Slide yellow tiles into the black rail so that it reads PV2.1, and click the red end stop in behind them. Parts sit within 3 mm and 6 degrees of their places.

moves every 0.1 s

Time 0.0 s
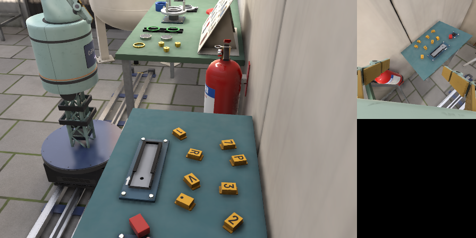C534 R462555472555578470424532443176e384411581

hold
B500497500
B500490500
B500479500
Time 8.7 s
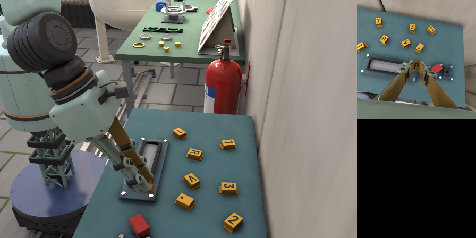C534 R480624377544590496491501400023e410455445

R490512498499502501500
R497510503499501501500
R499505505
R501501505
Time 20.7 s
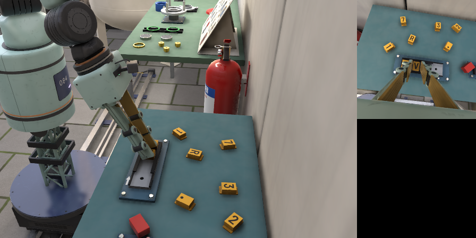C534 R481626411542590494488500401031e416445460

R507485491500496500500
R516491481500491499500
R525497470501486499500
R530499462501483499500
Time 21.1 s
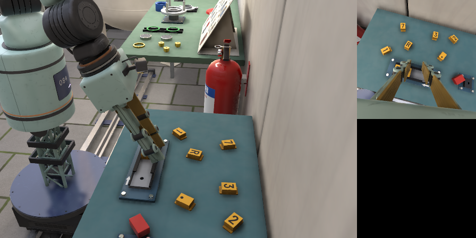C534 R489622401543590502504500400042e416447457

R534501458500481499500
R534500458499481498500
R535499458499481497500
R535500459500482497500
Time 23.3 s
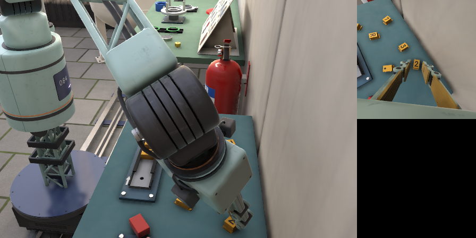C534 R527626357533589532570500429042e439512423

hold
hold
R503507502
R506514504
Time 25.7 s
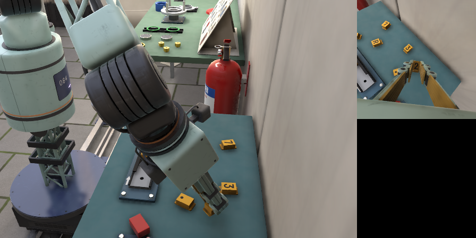C534 R517624363541588523552498414023e431491429

R456499515501520502500
R453499516501521502500
R451500518501522502500
R452501518501522503500
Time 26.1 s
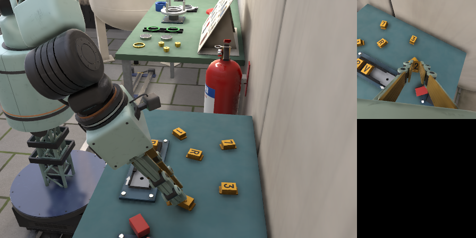C534 R496624370547588508519498402023e418469436

R456500517501520503500
R462501514502517503500
R468501512502515502500
R475504510502512502500
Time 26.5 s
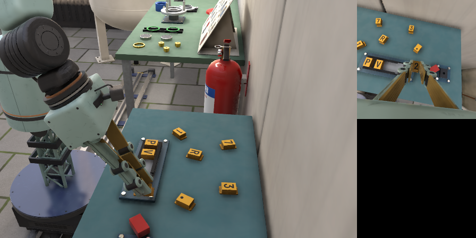C534 R480624375547588496492499400023e409457443

R485509508501507502500
R493513507501503502500
R499509507
R501503506
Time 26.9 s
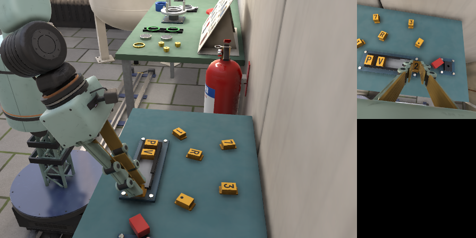C534 R476628379545589494488500401023e408456444

R501501503
R501501501500500500500
hold
hold
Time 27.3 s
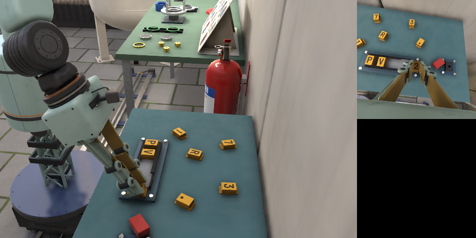C534 R477628379545589494488500401023e409455444

R501500503
R501500508
R502500513
R502501517
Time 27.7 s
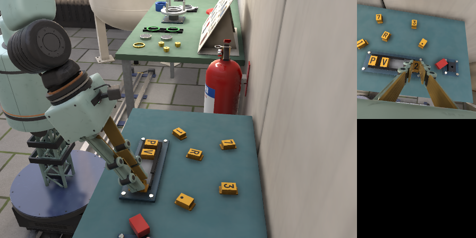C534 R477628383545589494487500401023e409454445

R503502520
R504502522
R503501522
R503501522
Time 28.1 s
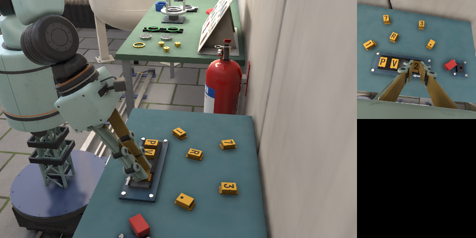C534 R478629392545589493487499401023e411452449

R503501521
R503501520
R502501519
R503501519
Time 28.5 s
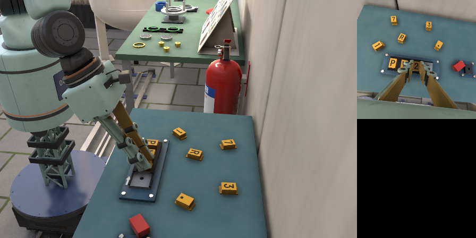C534 R479629401545589493487499401023e413449453

R502500515
R502500510501499500510
R501501505501500500508
R500501501
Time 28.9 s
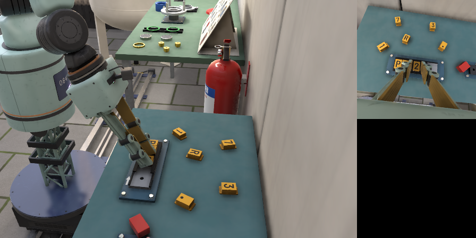C534 R480629405545589494487500401032e414448455

hold
hold
hold
R500492500
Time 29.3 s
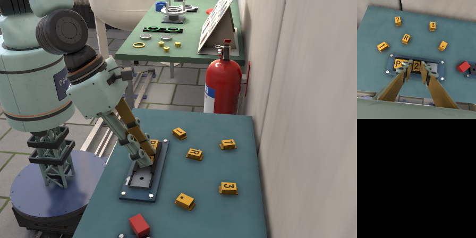C534 R480629405545589494487500401031e414448455

R501484499500500500511
R507484491500504500500
R515490480500509501500
R523497469500513501500
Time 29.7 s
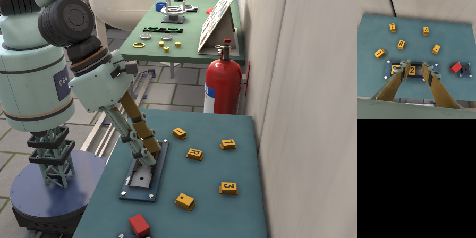C534 R485623399544589491478500402042e414446458

R527498461500517501500
R528499462500517501500
R525498466499515500500
R523500470498513500500
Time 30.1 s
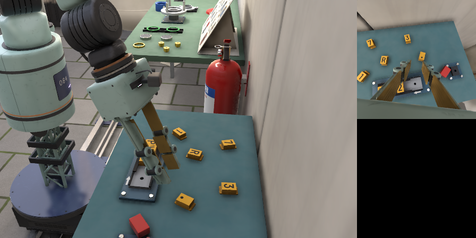C534 R495623383539590482456501410042e421451456

R521503473498512500500
R517506480498509500500
R511507489
R506505496
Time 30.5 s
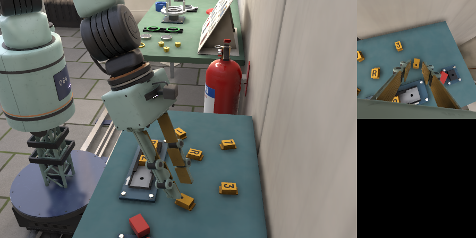C534 R501626376536591478448500415042e427456454

hold
hold
hold
hold
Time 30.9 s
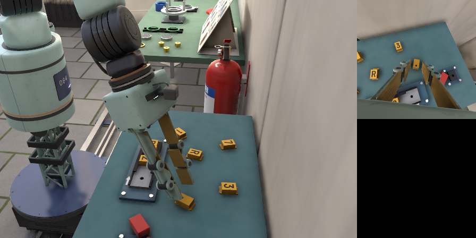C534 R502626376537590477448500415042e427457454

R503507498
R506514496
R507516496
R505511497
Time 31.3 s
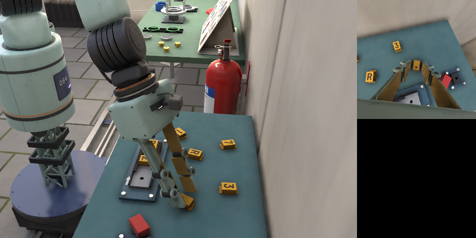C534 R504631375537590477448500415042e430460452

R503506498
hold
hold
R500499499500501500470
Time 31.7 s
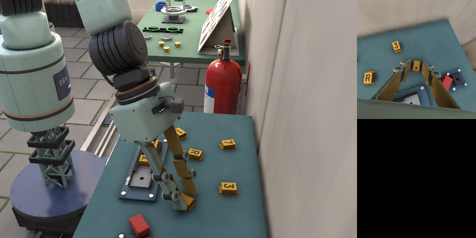C534 R504632375537590477448500415042e431462451

R500500499
hold
hold
hold
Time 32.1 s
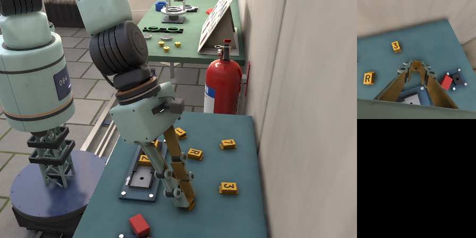C534 R504632375537590477447500415023e431462451

hold
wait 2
R500492500
R499485500500499500500
R493479501500497500500
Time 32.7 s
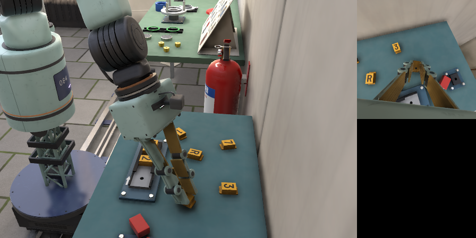C534 R504629375537590477447500415023e430460452

R485480501500493500500
R474486502501488500500
R465495503501484500500
R461502503501483500500
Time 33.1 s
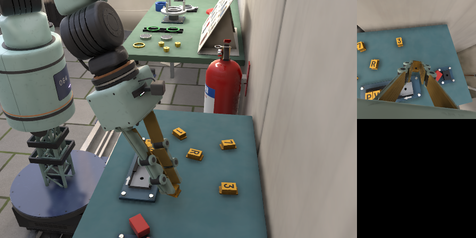C534 R494623375540590482462499408023e420454452

R461502503501483500500
R466503503502485501500
R472505503502487501500
R482508504501491501500
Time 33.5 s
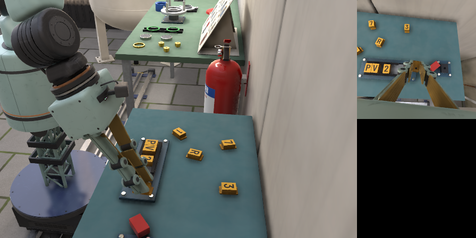C534 R479624376543590493484500401023e410454446

R490512505
R497511506500499501500
R500505506
R501501504
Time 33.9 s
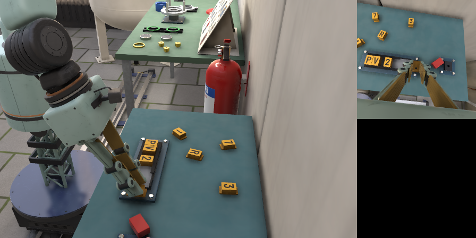C534 R477628379543590494487500401023e410455445

hold
hold
hold
R500500503
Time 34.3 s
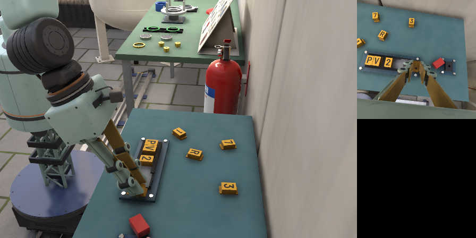C534 R477628379542590494487500401023e410455445

R500500507
R501500512
R502501515
R503502519
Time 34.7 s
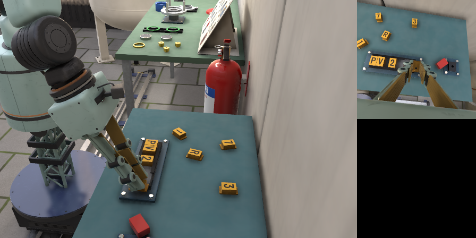C534 R477628384543590494487499401023e411453447

R503502520
R503501521
R502501521501499500500
R502501520
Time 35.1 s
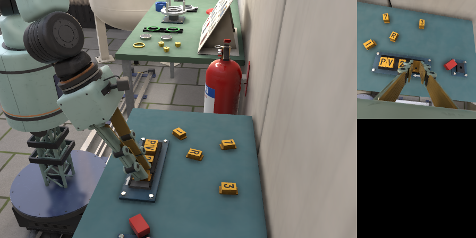C534 R478628393543590494487499401023e412451451

R502501518
R502501513
R502501509500500500510
R501501505501500500508
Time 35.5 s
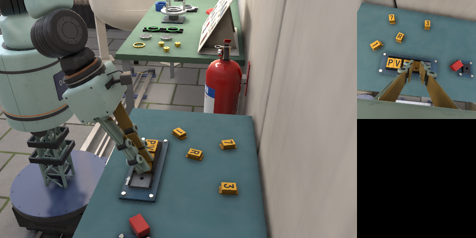C534 R479628398543590494487499401023e413449453

R500501502
hold
hold
hold
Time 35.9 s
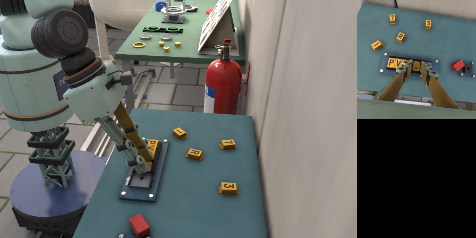C534 R479629399543590495487500401031e414449453

R500492500
R501483503500501500511
R505481513501506502500
R511486523502512503500
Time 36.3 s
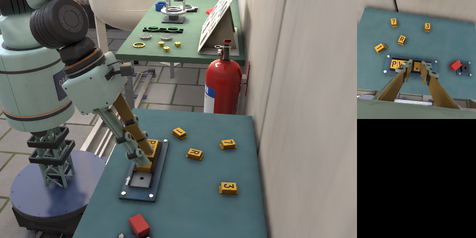C534 R480623401542590494484501401037e413445458

R517491533501518504500
R519493540501521504500
R519496542501520504500
R516498538501519503500
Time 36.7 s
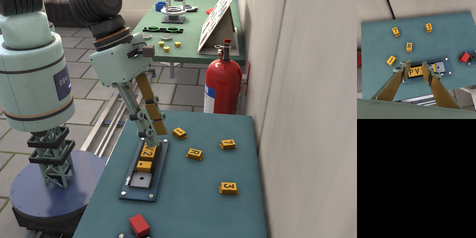C534 R488620417534593484456501410042e421438474

R515501536501517502500
R515503534500516501500
R514505532500515500500
R513506532500514500500
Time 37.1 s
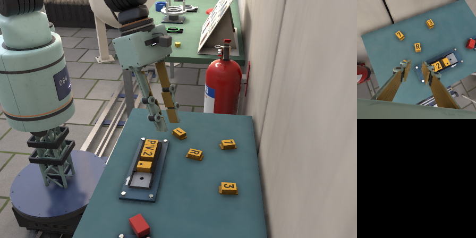C534 R494620432527593476434500425042e431436487

R513509530499513499500
R513510527498512498500
R510512515499508498500
R506511505
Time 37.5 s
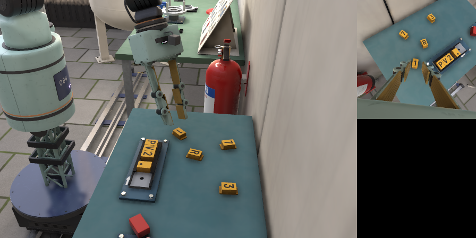C534 R499624443524592469422499437042e440438495

R503508500
hold
hold
hold
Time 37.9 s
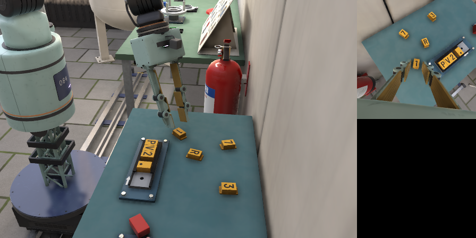C534 R500626443524592470422500437042e441439494

R502507497
R504513495
R505516495
R503512496
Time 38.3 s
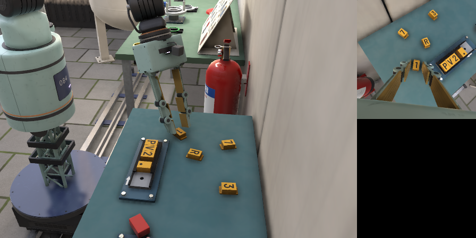C534 R501631441524592470422500437042e444443491

R502506497
R501501499
hold
R501500501500500500470
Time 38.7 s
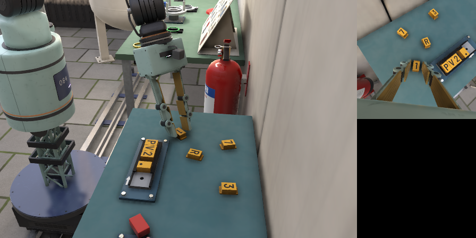C534 R502632440524592470422500437042e445444490

hold
R500500500
hold
hold
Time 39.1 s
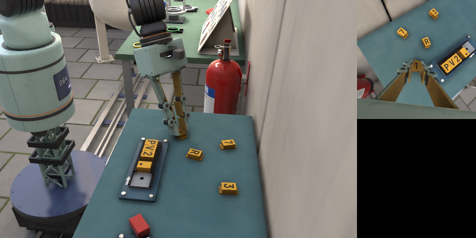C534 R502632440524592470422500437023e446444490

hold
hold
hold
R500492500
R500483499
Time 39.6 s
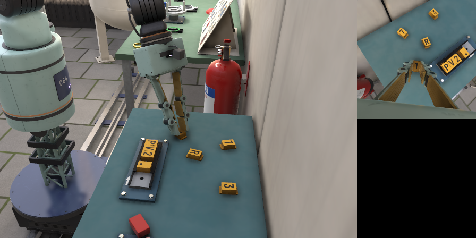C534 R502631440524592470422500437023e445444491

R498476492500498499500
R497476482501495498500
R491484473502492499500
R485491468502491501500
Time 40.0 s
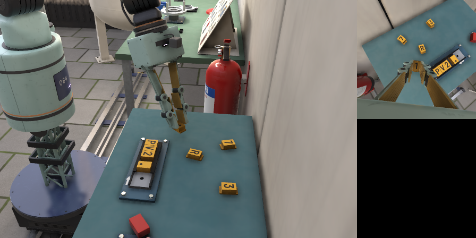C534 R500622434527592472427501432023e436438489

R482496464502490501500
R478498460501488501500
R481496453500486500500
R481500453500484499500
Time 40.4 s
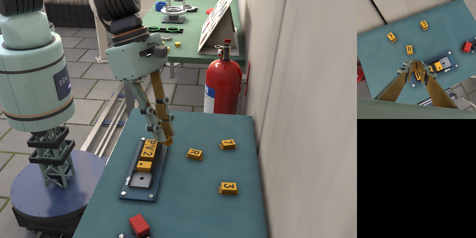C534 R492621416530593480441502419023e426439476

R482499452500484499500
R485499448498484498500
R481503452498483499500
R483503454497483499500
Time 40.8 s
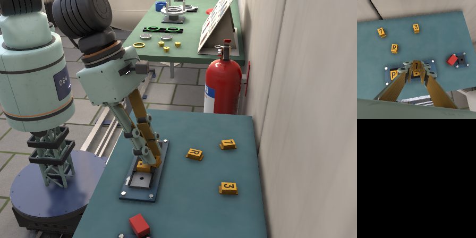C534 R484621395536593489464503407023e416445460

R484504459497485499500
R487506465497487499500
R489507473498489500500
R494510484498494500500
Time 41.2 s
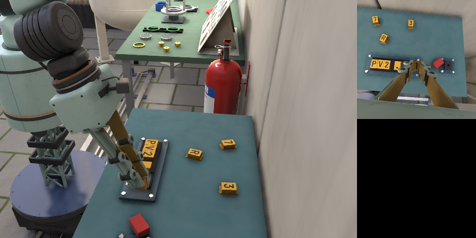C534 R478624379538592495485501401023e411453448

R497513494498497500500
R500509502
R500504505
R500501505
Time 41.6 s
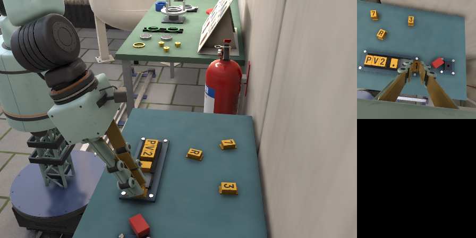C534 R477627379539592494487499401023e411455446

hold
hold
hold
R501500502
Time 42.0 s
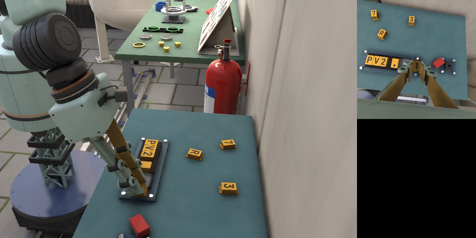C534 R477628379538592495487499401023e411455446

R501501506
R501501510
R502501513
R502501517
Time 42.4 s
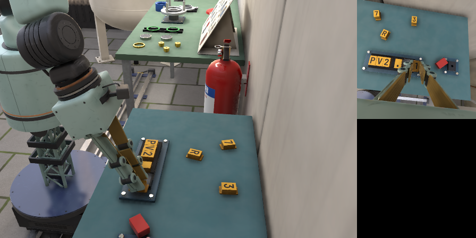C534 R477628383539592494487499401023e412454448

R503502519
R503501519501499500500
R502501516
R501501512
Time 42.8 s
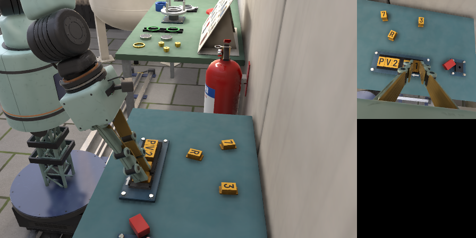C534 R478628391539592494488499401023e414451451

R501501508501500500510
R501501504501500500508
hold
R500500500
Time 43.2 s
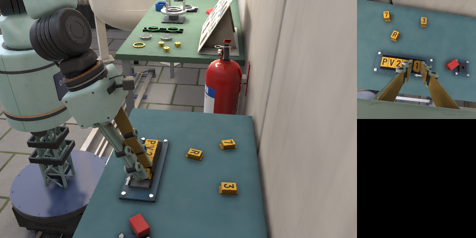C534 R479629393539592495488500401031e414451452

hold
hold
R500493500
R500486498500499501529
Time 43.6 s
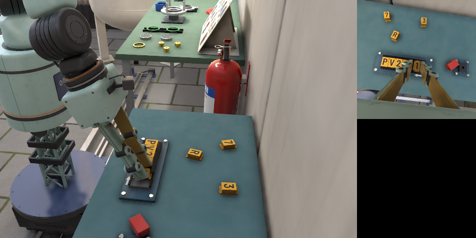C534 R479628393539592495488500401031e414450452

R501484492500496503500
R502489485500492505500
R502494477500487507500
R501496471500484509500
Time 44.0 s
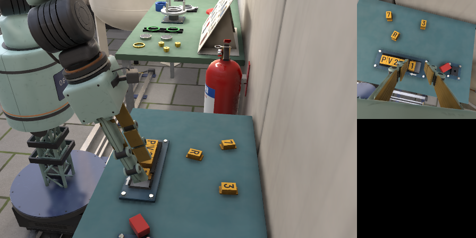C534 R479622387533594499500499400060e414451452

R502498464499481511500
R503499458498477513500
R502498455496476514500
R502498457494477513500
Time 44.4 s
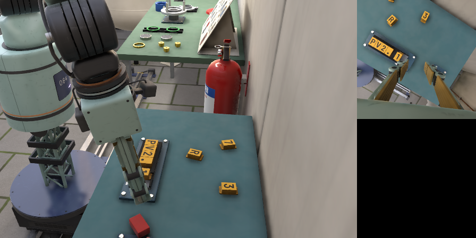C534 R480621369514599506533501405060e421463443

R502499464494481510500
R503504472494485508500
R502509482495490505500
R502510492496495502500
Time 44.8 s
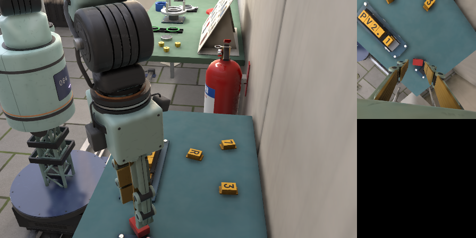C534 R481622356500600502554501416060e427473439

R501508498
R501503500
R501500500499500500500
hold
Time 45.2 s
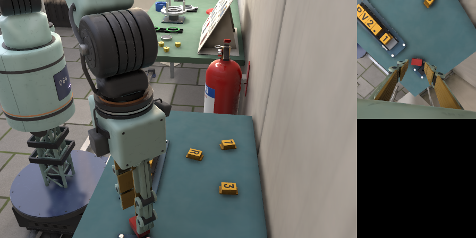C534 R481624356500600500555500416060e428473439

hold
hold
R500508500
R500516500
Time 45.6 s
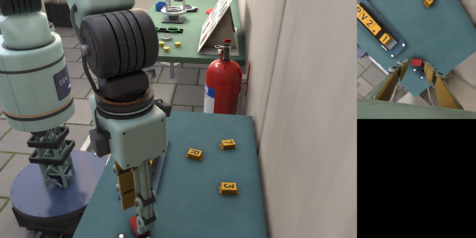C534 R481625356500600500555500416060e428474438

R500518500
R500513500
R500507500
hold
